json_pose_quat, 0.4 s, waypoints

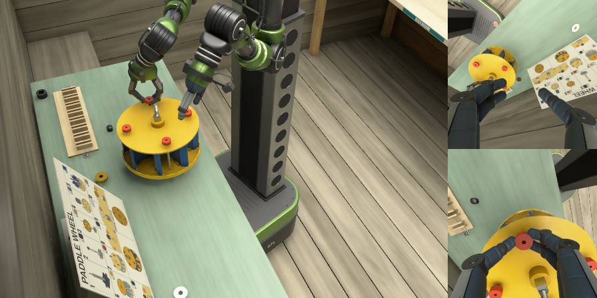R 367 -41 196, -3 1 -100, -83 56 3, 17, tips 0 -17 144, 12 17 146, -12 18 146. L 446 300 429, 17 -29 -94, 87 50 0, 51, tips 0 35 145, 12 -34 146, -12 -33 147. Base. Camera 978 1082 1230, -45 -54 -71, -77 64 -1
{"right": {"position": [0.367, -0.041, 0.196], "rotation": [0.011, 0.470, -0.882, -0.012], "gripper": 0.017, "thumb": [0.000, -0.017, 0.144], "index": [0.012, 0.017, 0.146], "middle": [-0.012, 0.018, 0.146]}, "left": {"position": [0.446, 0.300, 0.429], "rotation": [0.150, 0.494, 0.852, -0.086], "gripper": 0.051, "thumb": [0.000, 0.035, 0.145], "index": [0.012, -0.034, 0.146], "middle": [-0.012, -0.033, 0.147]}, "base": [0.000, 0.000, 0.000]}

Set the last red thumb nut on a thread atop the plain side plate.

{"right": {"position": [0.367, -0.041, 0.192], "rotation": [0.011, 0.465, -0.885, -0.012], "gripper": 0.003, "thumb": [0.000, -0.001, 0.138], "index": [0.012, 0.002, 0.141], "middle": [-0.012, 0.003, 0.141]}, "left": {"gripper": 0.052, "middle": [-0.012, -0.034, 0.147]}}
